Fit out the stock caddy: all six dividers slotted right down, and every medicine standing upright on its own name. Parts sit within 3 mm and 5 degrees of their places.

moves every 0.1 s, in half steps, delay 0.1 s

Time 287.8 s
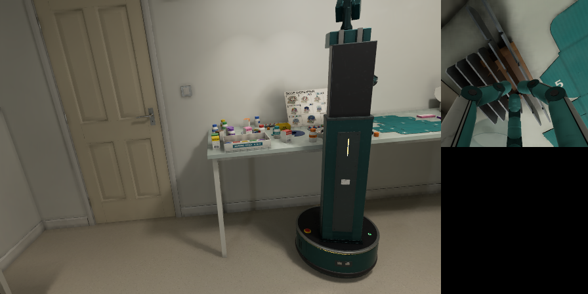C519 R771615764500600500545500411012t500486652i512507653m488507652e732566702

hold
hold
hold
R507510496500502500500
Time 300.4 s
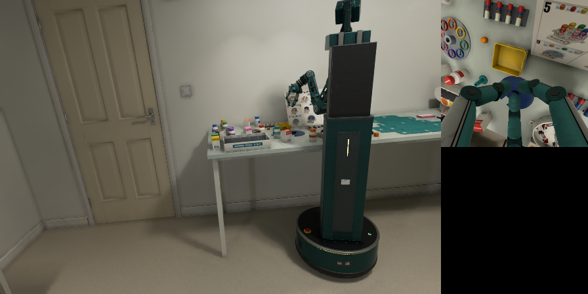C519 R630590741471596498592528473013t500485652i513507652m487507653e671593699

R607500531503524503500
R607504525501522501500
R608506521503522500500
R609508515504524499500
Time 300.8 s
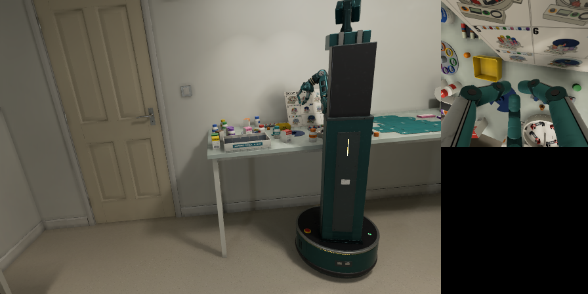C519 R653590749468595505585531457013t500485652i513507652m487507653e684594699

R609512510503524497500
R610512506503522497500
R610514503503522497500
R609516501502522496500
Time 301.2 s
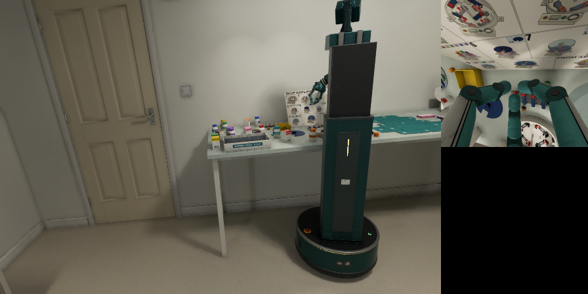C519 R677592752470595512577532444013t500485652i513507652m487507653e695594695

R609516499502520493500
R609516496502520493500
R609516493500520494500
R609516493497520494500
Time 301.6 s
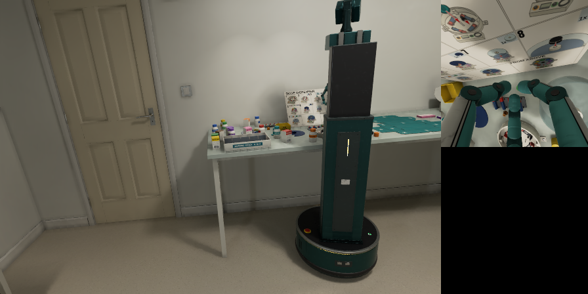C519 R701596752475595518568530433013t500485652i513507652m487507653e704594691

R609516496495520491500
R609518499493520493500
R607522503492518491500
R606524507490516490500
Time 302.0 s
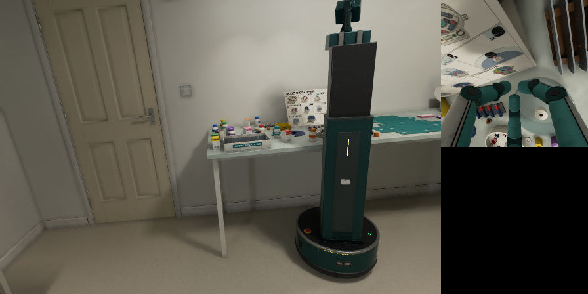C519 R725599751482597518558525423013t500485652i513507652m487507653e713591690

R603526515488516490500
R603530521486516488500
R601536528486514488500
R595540534486512488500
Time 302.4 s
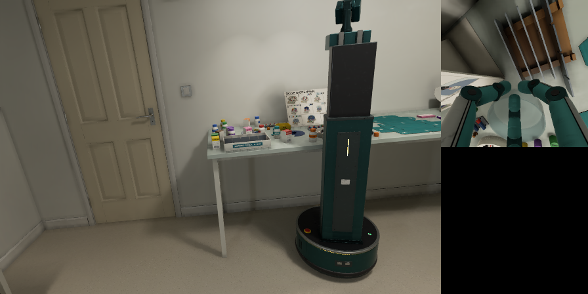C519 R748605754490599511550514415013t500485652i513507652m487507653e722584693

R581542533488510487500
R563542528489508488500
R539538521493504493500
R520530512497502494500
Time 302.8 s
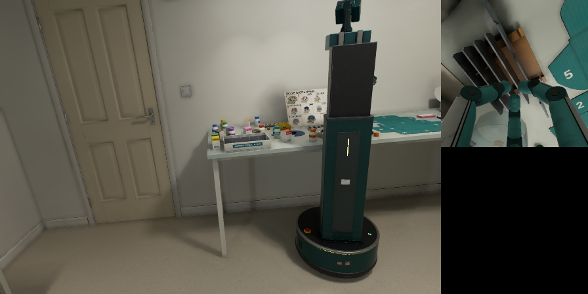C519 R766615760498600501544502410013t500485652i513507652m487507653e729573699

R508518506
R501506504
R499500501
hold
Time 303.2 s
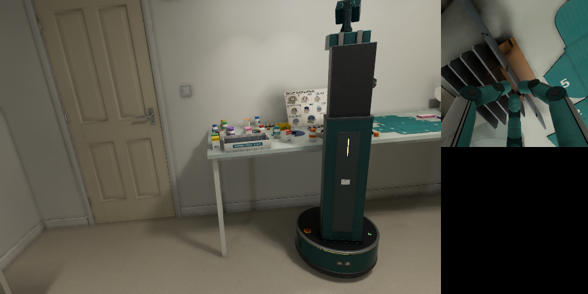C519 R769619762500600500543500410013t500485652i513507652m487507653e730571700

R499502501
R497510500
R497520500
R499532499
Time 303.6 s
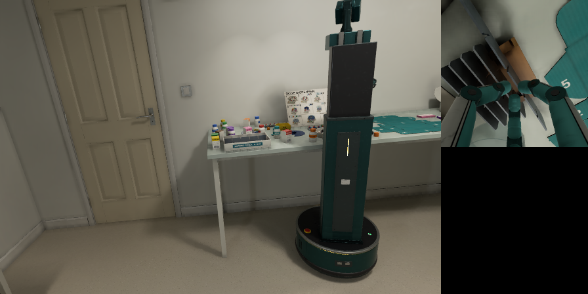C519 R769620762500600500543500410013t500485652i513507652m487507653e730572700

R500538500t500503500i498499500m503498500
R500528500t500505500i496498500m505497500
R500512500t500505500i496498500
Rt500505500i495497500m505497500
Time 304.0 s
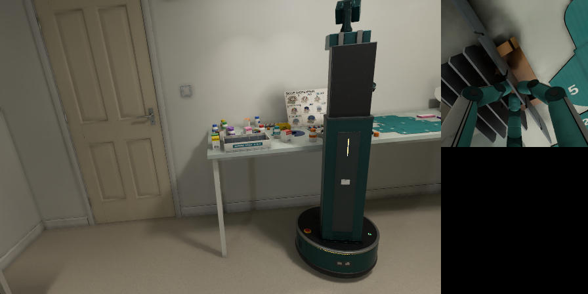C519 R769626762500600500543500410009t500488652i511507653m489506653e730573700

Rt500501500i498499499m502499499
Rt500510494i486492490m514492490
Rt500520487i474485479m526485479
Rt500526481i467481470m532482470
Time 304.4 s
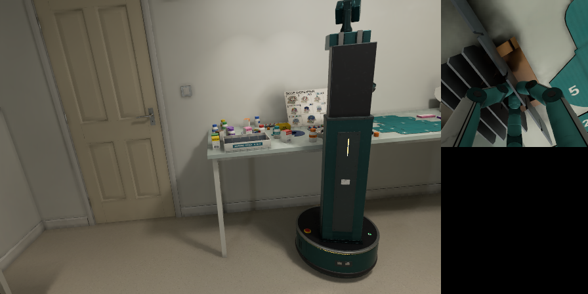C519 R769627762500600500543500410002t500491652i510506653m493504652e729573700

Rt500524483i468481472m530482472
R500494500
R500472500
R496444498501500501500
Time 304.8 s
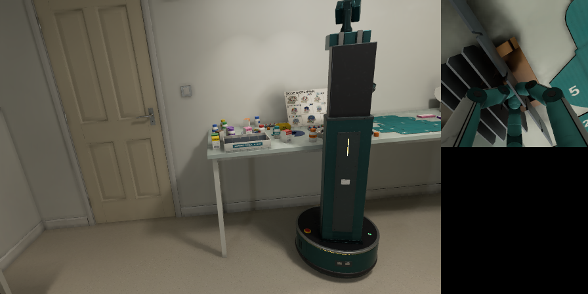C519 R769627762500600500543500410000t500494650i509505651m494503651e729573700

R482422484507500502500
R467412468514500503500
R450414453520498506500
R439420445522496506500
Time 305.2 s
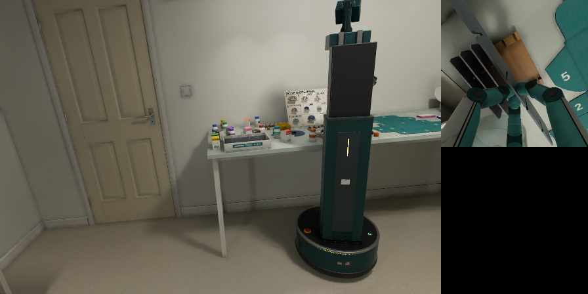C519 R765611759499600506543506410000t500494650i509505651m494503651e728577697

R432428440524496508500
R428434442525496509500
R424438446524494511500
R421440448522492512500
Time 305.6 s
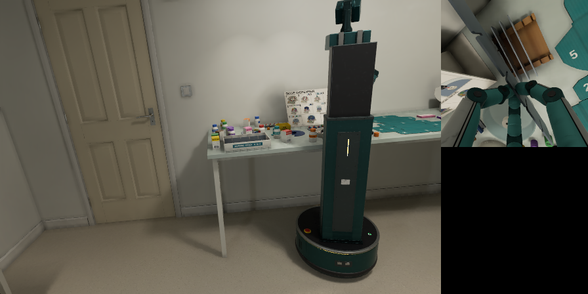C519 R752595747494597524545524414000t500494650i509505651m494503651e724587687

R413444455519490515500
R409448462517486515500
R403456474514484512500
R397464482511480509500
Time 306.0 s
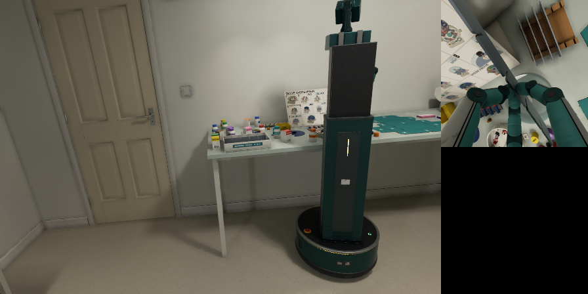C519 R733583738484591538548540422000t500494650i509505651m494503651e721592681

R391470493507478507500
R390478500504476507500
R389484509501474504500
R388490513500474503500
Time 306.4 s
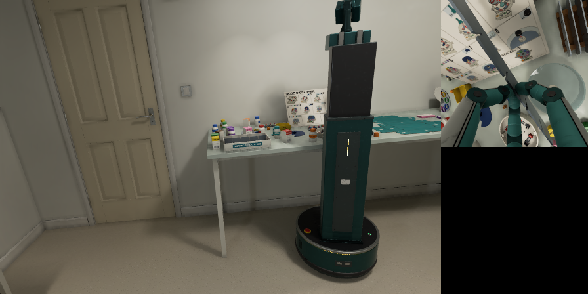C519 R710576735474588540557547433000t500494650i509505651m494503651e715594682

R388494516500474500500
R389496514500472500500
R389498511499472501500
R389498511497474500500
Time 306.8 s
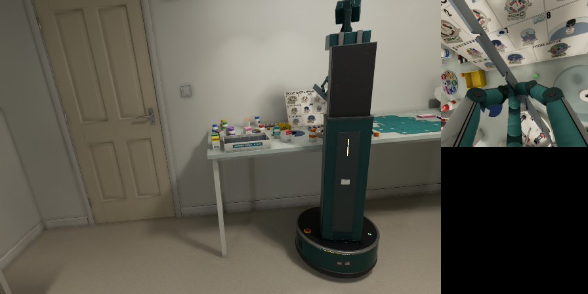C519 R686575737467588534569547445000t500494650i509505651m494503651e705594690

R389498509499474499500
R388498504499474499500
R388498499499476499500
R390498494499476499500
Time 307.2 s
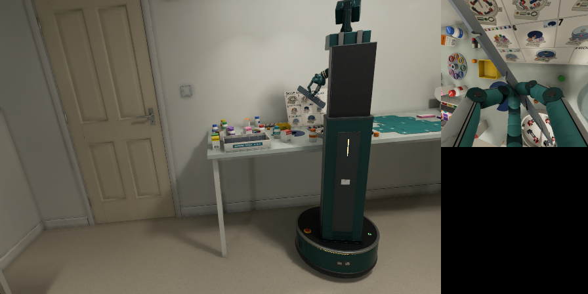C519 R662575738463589525579545459000t500494650i509505651m494503651e692594697

R391500487501476499500
R392502479501478499500
R393506472502478496500
R393508466502478496500
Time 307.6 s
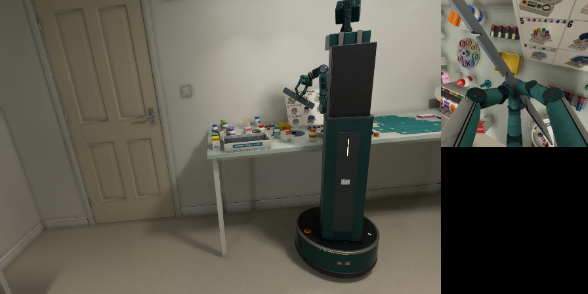C519 R638575735461590518586543473000t500494650i509505651m494503651e677593700

R398512459503478494500
R402516452503480492500
R405520447504480490500
R407524442506480489500
